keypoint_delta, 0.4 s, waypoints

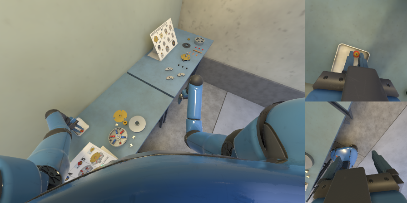R 246 715 424, 0 100 0, 99 0 17, 94. L -565 869 252, 30 94 -16, -46 0 -89, 18. Base. Camera 895, 0 86 51, 100 0 0

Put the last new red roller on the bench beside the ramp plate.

R500500500 L518478522498503510490503494 B500500500
